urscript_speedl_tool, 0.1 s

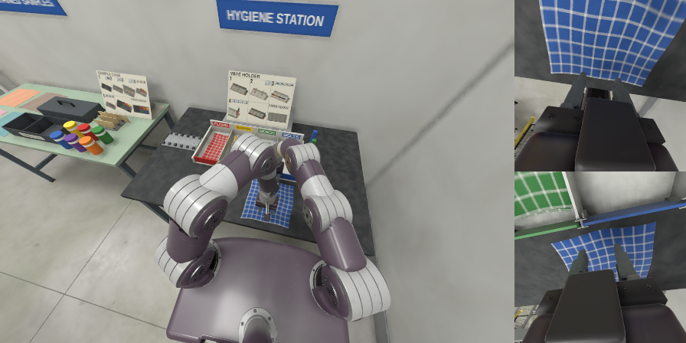R 86 796 525, 0 100 0, 97 0 -23, 50. L 43 793 331, -1 100 -1, 97 0 -23, 50. Base. Camera 865, 0 82 58, 100 0 0

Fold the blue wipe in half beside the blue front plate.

speedl(in_tool([-0.006, 0.000, 0.106, 0.00, 0.00, 0.00]), a=5) # right
rq_move(119) # right
speedl(in_tool([-0.007, 0.003, 0.113, 0.00, 0.00, 0.00]), a=5) # left
rq_move(119) # left
set_base([0.000, 0.000, 0.00])
